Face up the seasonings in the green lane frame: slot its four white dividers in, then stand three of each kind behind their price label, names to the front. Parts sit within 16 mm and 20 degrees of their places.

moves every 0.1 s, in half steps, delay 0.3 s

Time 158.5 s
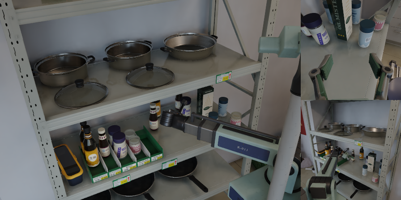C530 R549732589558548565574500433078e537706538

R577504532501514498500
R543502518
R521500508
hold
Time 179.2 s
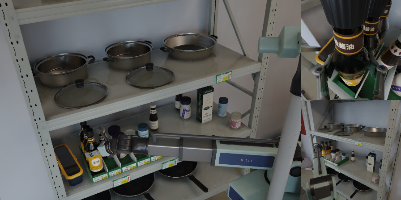C530 R419730524423547544549500587065e488704496

R501512498
hold
hold
hold
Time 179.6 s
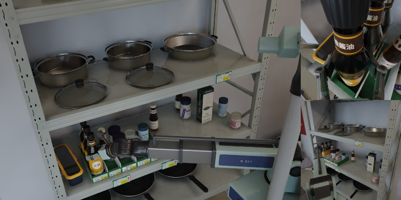C530 R419734524423547544549500587065e488708496

R503496499
hold
hold
hold
R503494499
R504494500
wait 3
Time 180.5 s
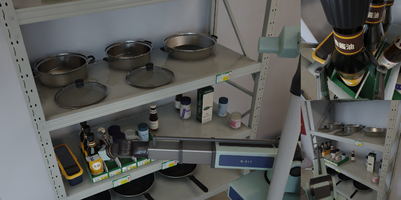C530 R419735524423547544549500587065e488708496

R501496498501500503500
hold
hold
R501498498500500500511
hold
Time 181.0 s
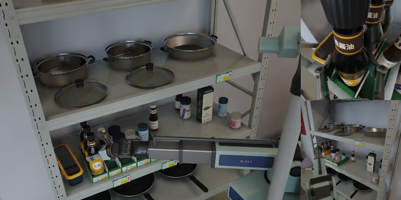C530 R419735524423546544549500587065e488708496

hold
hold
hold
hold
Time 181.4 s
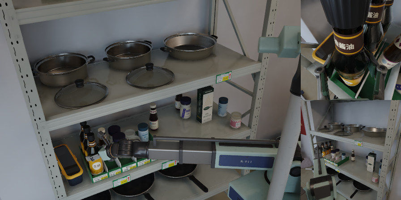C530 R419734523423546544549500587076e488708496

R509494496
R522480488
R540464478
R555448469
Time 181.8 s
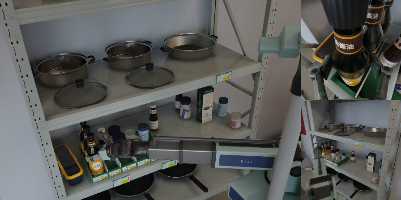C530 R420734523423546544549500587077e488708496

R567450477500506500500
R575462494498512499500
R586478517498524496500
R603492540498534496500
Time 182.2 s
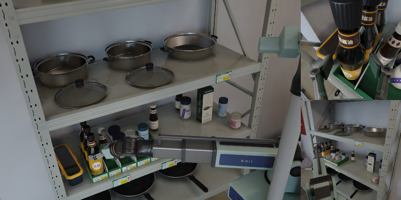C530 R426728520423546544550500587077e495703492

R616502556496544495500
R627506565496550495500
R631506570494552494500
R632506572494552494500
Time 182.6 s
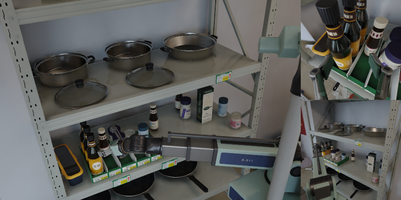C530 R441726524431548554562500579077e505700491

R632506572494552494500
R632508572495554497500
R632508572495554497503
R632508572493554496500
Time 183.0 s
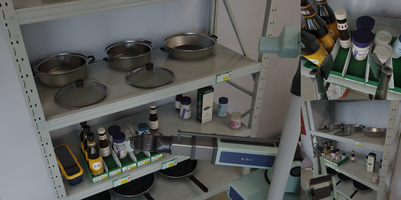C530 R463727536451553570582500557077e514699493

R632508572493554496500
R633508571492554497500
R633508571492554497500
R633508571492554497500
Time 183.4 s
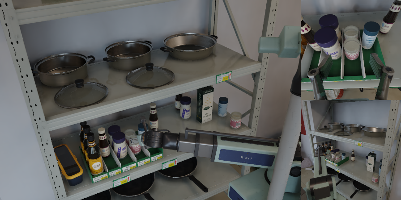C530 R483728547473556578595501532080e522699497

R631508570492552497500
R631508570494552498500
R631508570494552498503
R631508570493554500500
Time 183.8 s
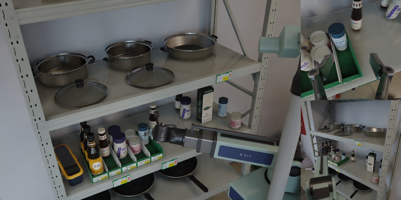C530 R500729556493559581600501509080e529698504

R632508568493554500500
R632506568493554500500
R632506568493552500500
R631508567493552503500
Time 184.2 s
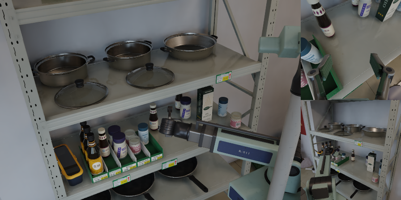C530 R520731567514562577598500482083e536698514

R631508567493552503500
R631508567493552503500
R631506567493552503500
R631508567493552503500
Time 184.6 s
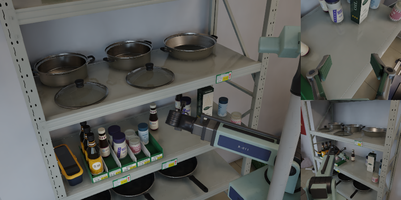C530 R540732577533565568590500456083e543698526

R631508567495552504500
R631508567495554504500
R629506566497552505500
R629506566496552507500
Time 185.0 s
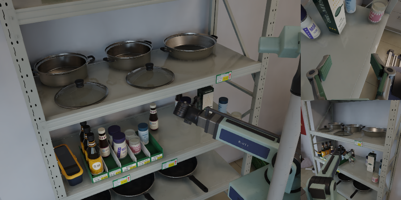C530 R562733588551568553572500431083e552697541

R629508566496552507500
R628508568496552507500
R626508566497552505500
R624506565497550505500
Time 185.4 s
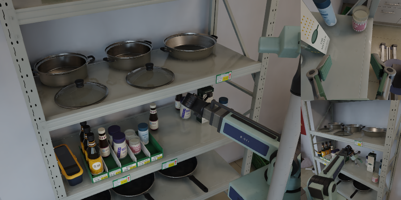C530 R582734598560571536551500414083e562697557

R613506558498546506500
R593504548500538504500
R566504535501526503500
hold
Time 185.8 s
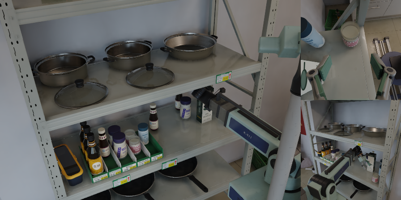C530 R598735607565574520529500404083e575696575

R518500509500506500500
hold
R502500501
hold
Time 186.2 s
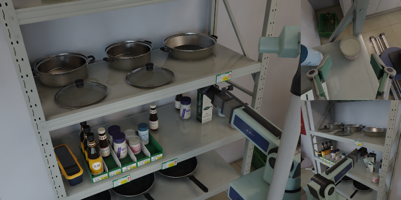C530 R607736611566574512518500402083e581696582

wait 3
R498500499
hold
hold
R511516502
R526530505
R538544508
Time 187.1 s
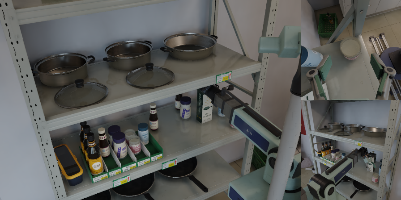C530 R607736611566574512518500402083e581696582

R542548508
R541548507
R536542507
R532536506
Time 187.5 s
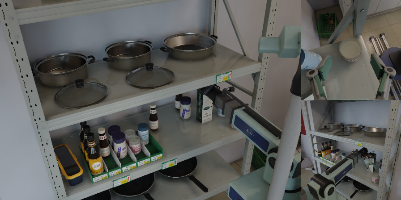C530 R610740612566574512518500402083e584701583

R526530505500500500489
R518520502
R512512500
R506506502
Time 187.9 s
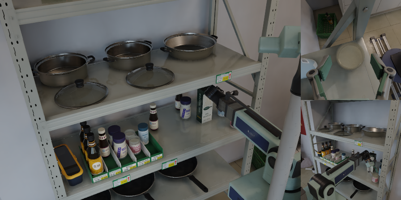C530 R616747613566574512518500402083e589705583

hold
hold
R500500500500500500460
R500500500500500500460
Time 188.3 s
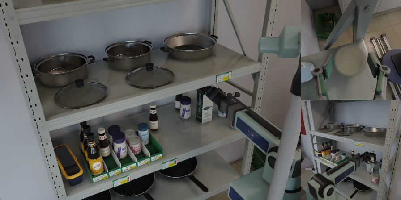C530 R618749613566574512518500402072e590707583

R500500500500500500460
R500500500500500500490
R500500500500500500490
R500500500500500500490
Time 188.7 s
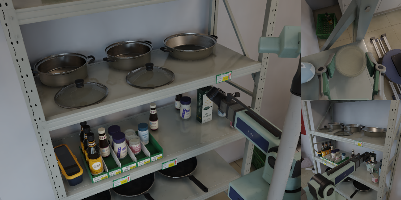C530 R618749613566574512518500402062e590707583

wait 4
R500482500
R497466498
R484456492500494500500
R465460485500484500500
R439470473500472500500
R417480463500462500500
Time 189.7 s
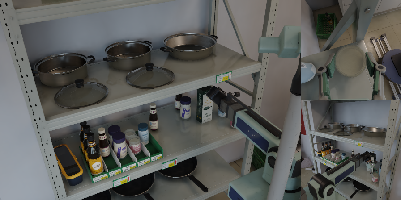C530 R618746613566574512518500402062e590704583

R400486455500454500500
R391488452500450500500
R385488450500448500500
R383488449500446500500
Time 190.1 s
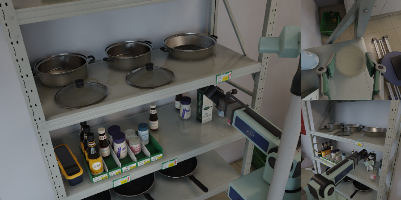C530 R607741609563574523535500406062e583701573

R380490449500446500500
R380490449500446500500
R379490448500446500500
R376488449500446500500
